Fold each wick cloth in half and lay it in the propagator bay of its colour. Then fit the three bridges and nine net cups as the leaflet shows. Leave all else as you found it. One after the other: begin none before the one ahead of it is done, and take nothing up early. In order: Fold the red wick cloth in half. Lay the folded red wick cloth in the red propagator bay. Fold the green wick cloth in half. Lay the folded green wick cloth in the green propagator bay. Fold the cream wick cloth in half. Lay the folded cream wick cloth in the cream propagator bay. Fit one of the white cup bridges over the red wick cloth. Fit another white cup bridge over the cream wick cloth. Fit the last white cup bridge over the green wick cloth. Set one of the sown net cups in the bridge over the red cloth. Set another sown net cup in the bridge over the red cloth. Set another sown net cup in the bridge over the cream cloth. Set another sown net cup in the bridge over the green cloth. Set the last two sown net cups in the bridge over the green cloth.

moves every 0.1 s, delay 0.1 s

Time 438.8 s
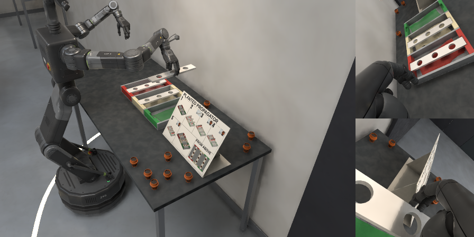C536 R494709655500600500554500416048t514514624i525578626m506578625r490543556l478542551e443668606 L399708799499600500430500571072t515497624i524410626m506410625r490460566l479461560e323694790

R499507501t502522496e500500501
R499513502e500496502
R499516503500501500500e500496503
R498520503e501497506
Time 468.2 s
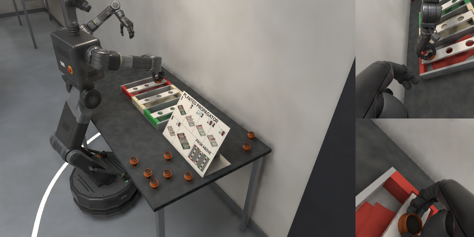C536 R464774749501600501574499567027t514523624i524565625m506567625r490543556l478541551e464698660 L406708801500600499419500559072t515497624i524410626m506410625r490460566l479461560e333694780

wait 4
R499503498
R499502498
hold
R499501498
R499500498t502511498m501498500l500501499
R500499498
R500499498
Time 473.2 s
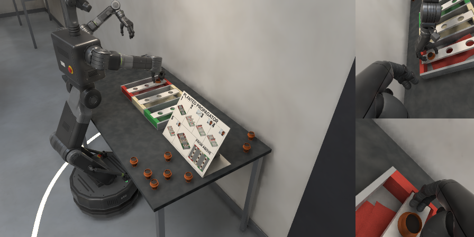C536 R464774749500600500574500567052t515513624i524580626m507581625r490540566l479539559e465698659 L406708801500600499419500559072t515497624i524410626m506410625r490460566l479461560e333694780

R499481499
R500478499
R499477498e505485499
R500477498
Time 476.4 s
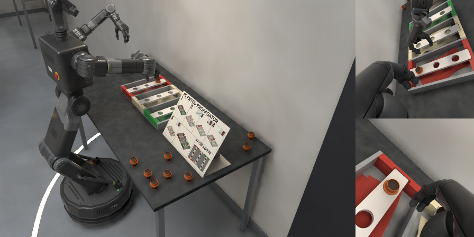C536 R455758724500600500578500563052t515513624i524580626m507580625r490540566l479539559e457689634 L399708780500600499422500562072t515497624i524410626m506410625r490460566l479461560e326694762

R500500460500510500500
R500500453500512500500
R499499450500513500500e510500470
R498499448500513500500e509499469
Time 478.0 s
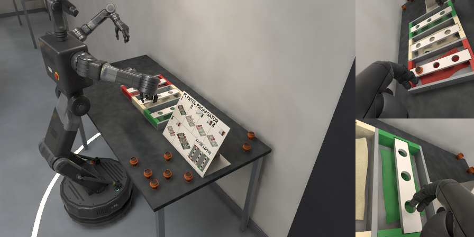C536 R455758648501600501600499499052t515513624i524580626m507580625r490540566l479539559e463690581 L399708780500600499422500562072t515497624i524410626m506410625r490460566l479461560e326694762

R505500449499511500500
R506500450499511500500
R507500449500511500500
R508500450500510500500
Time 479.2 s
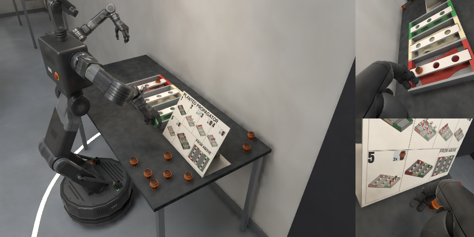C536 R466760588500600500590500457052t515513624i524580626m507580625r490540566l479539559e434672533 L399708780500600500422500562072t515497624i524410626m506410625r490460566l479461560e326694762

R522504456500508500500
R524505457500507500500
R526505457500507499500
R526505457500508499500
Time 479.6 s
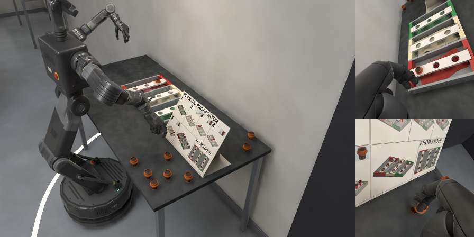C536 R474762571499600501585501448052t515513624i524580626m507580625r490540566l479539559e425668527 L399708780500600500422500562072t515497624i524410626m506410625r490460566l479461560e326694762

R525506458500508500500
R522510463500506500500
R519514469499504499500
R513518479499502499500
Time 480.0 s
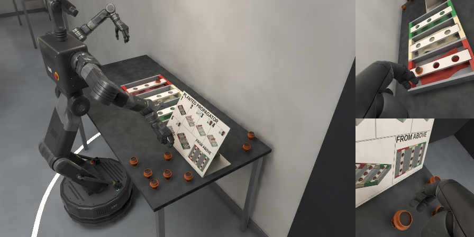C536 R484766555499600501580501440052t515513624i524580626m507580625r490540566l479539559e422666525 L399708780500600500422500562072t515497624i524410626m506410625r490460566l479461560e326694762

R508518487
R503511495
hold
hold
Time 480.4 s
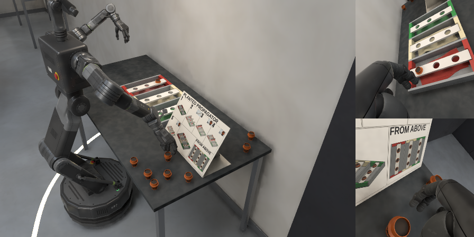C536 R487772550500600500579500439052t515513624i524580626m507580625r490540566l479539559e426668527 L400708780499600500422500562072t515497624i524410626m506410625r490460566l479461560e326694762

hold
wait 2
R499499502
hold
hold
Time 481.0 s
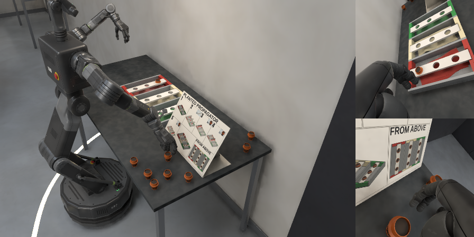C536 R487772550500600500579500439052t515513624i524580626m507580625r490540566l479539559e426668527 L400708780499600500422500562072t515497624i524410626m506410625r490460566l479461560e326694762

hold
R499501501
R499504501
R499508501500501500500
R499510502
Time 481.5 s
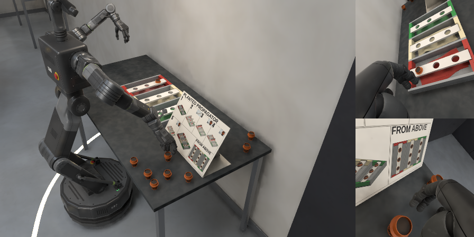C536 R487772551500600500579500439052t515513624i524580626m507580625r490540566l479539559e426668528 L399708780499600500422500562072t515497624i524410626m506410625r490460566l479461560e326694762

R499511502
R499510501
R499508500
R499506501
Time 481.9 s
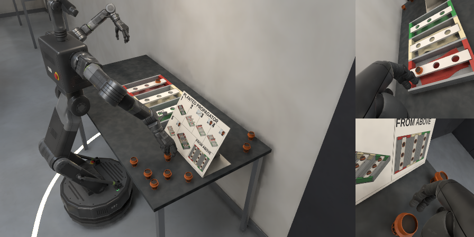C536 R487777551500600500579500438052t515513624i524580626m507580625r490540566l479539559e429670529 L400708780499600500422500562072t515497624i524410626m506410625r490460566l479461560e326694762

R499503500
hold
hold
hold
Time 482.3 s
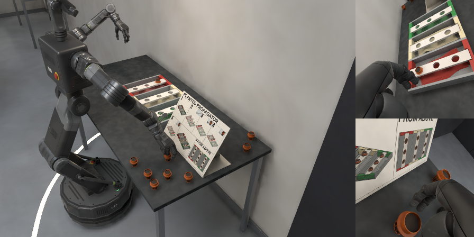C536 R487779551500600500579500439052t515513624i524580626m507580625r490540566l479539559e431671530 L400708780499600500422500562072t515497624i524410626m506410625r490460566l479461560e326694762

Rt500505500i500495500m500495500
hold
Rt500505500i500495500m500495500
Rt500504500i500494500m500495500
Rt500504500i500494500m500495500
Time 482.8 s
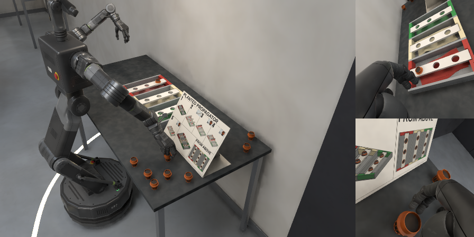C536 R487779551500600500579500439043t515518624i524575626m507575625r490540566l479539559e431671530 L400708780499600500422500562072t515497624i524410626m506410625r490460566l479461560e326694762

Rt500504500i500494500m500495500
Rt500504500i500494500m500495500
Rt500504500i500494500m500495500
Rt500504500i500494500m500495500
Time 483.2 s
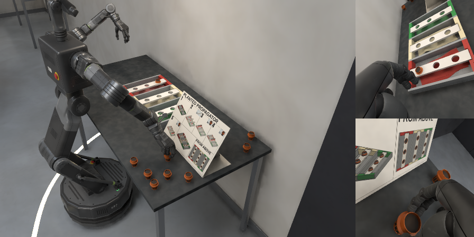C536 R487779551500600500579500439031t515522624i524568626m507569625r490540566l479539559e431671530 L400708780499600500422500562072t515497624i524410626m506410625r490460566l479461560e326694762

Rt499500500i500498500m500495500
R499499501t500504499i499498499m500499499
Rt501509498i499496498m500498498r500500498l500501498
Rt501511498r500500497l501500497
Ri499495499m499496499l501501497
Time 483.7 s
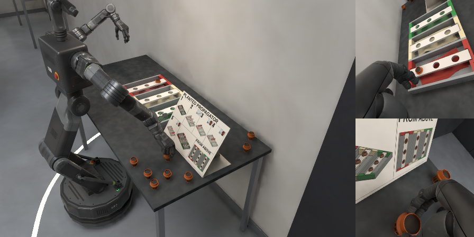C536 R487779551500600500579500439028t515523624i524565625m507567625r490540565l479539559e431671530 L400708780499600500422500562072t515497624i524410626m506410625r490460566l479461560e326694762

Rr500500497l501501497
Rr500500497
Rm500496499l500500498
Rr500500497l500500498
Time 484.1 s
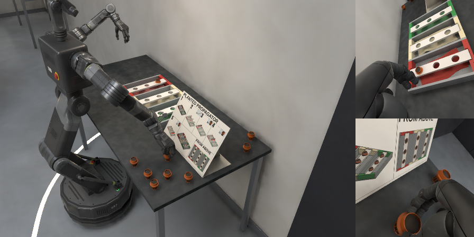C536 R487779551500600500579500439027t515524624i524566626m506567625r490540562l479540555e431671530 L400708780499600500422500562072t515497624i524410626m506410625r490460566l479461560e326694762

hold
R500497500r500501497l500501498
R500490500
R499481501e485496490
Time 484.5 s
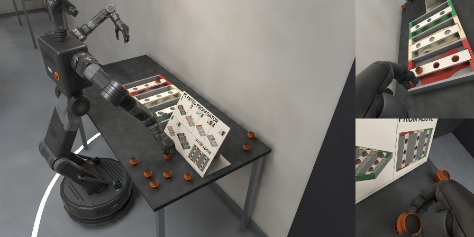C536 R487779551500600500579500439027t515524624i523566626m506567625r491541558l479540553e431671530 L400708780499600500422500562072t515497624i524410626m506410625r490460566l479461560e326694762

R499470501r499501499l500501498e478493487
R497463503e476491487
R492465511500498500500
R486473522500496500500r500501499
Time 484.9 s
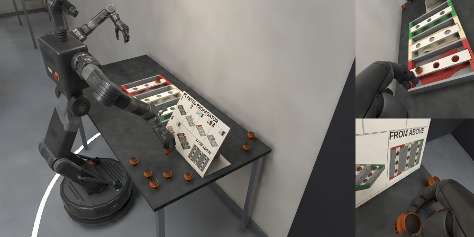C536 R486767552500600500579500439027t515524624i523566626m506567625r490542557l478542551e424668526 L400708780499600500422500562072t515497624i524410626m506410625r490460566l479461560e326695762

R480484533500494500500
R476491539500493500500
R474495543500492501500
R474495544500492501500
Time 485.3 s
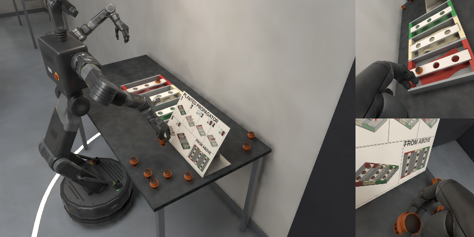C536 R479761564500600500584500445027t515524624i523566626m506567625r490542556l478542551e421666525 L399708780499600500422500562072t515497624i524410626m506410625r490460566l479461560e326695762

R475495543500493500500
R475495544500493500500
R478496544500492500500
R480496546500491500500
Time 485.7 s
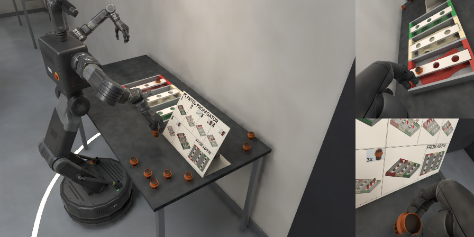C536 R469759581500600500589500454027t515524624i523566626m506567625r490542556l478542551e427669528 L399708780499600500422500562072t515497624i524410626m506410625r490460566l479461560e326695762

R484497546500491500500
R486497548500491501500
R488498548500490501500
R489498548500490500500
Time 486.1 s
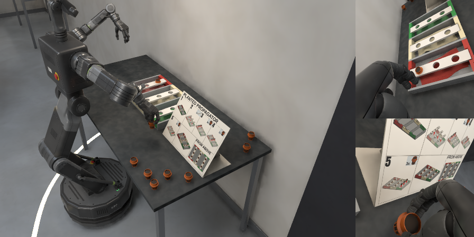C536 R463758600500600500594500466027t515524624i523566626m506567625r490542556l478542551e439675536 L399708780499600500422500562072t515497624i524410626m506410625r490460566l479461560e326695762

R489498549500490500500t499509499r500501499e533516538
R489498550500490500500e532516544
R490497549500490500500e528515545
R490498549500490500500e525514545
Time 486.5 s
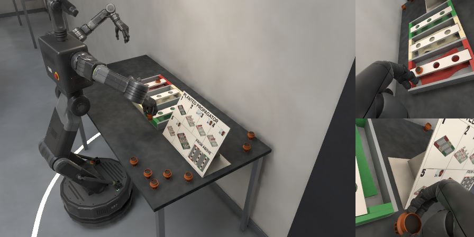C536 R459758619500600499598500479027t514524625i523565626m506567625r490543556l478542550e451682551 L400708780499600500422500562072t515497624i524410626m506410625r490460566l479461560e326694762

R490497549501490500500e521513546
R490498548501491500500t502509498i500495499e518511547
R491498548500491500500
R492498548500490500500
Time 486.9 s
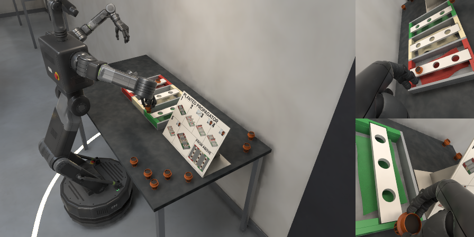C536 R455758639500600500600500492027t514524625i524565626m506567625r490543556l478542550e460688569 L400708780499600500422500562072t515497624i524410626m506410625r490460566l479461560e326694762

R492498548501490500500
R493498548501490500500e507504544
R493499548501490500500
R494499549500490500500
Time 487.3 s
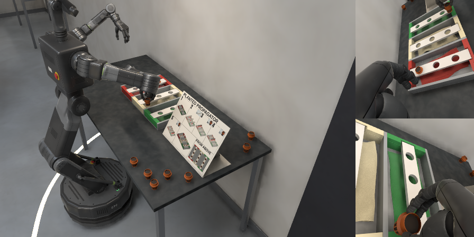C536 R453757658500600500600500505027t515524625i524565626m506567625r490543556l478542550e464691588 L399708780499600500422500562072t515497624i524410626m506410625r490460566l479461560e326694762

R494499549500490500500
R494498548501490500500
R494499548501490500500e496500540
R494499549501490500500e495498540
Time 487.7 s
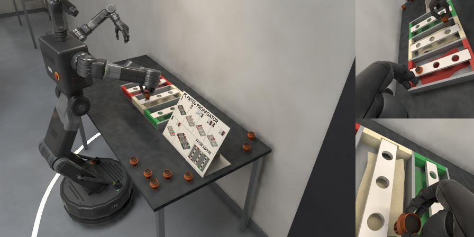C536 R450757678500600500598500519027t515524625i524565626m506567625r490543556l478542550e464692604 L399708780499600500422500562072t515497624i524410626m506410625r490460566l479461560e326694762

R495499549500490500500
R495498548501490500500
R495498548501490500500
R495499547501491500500e488498536
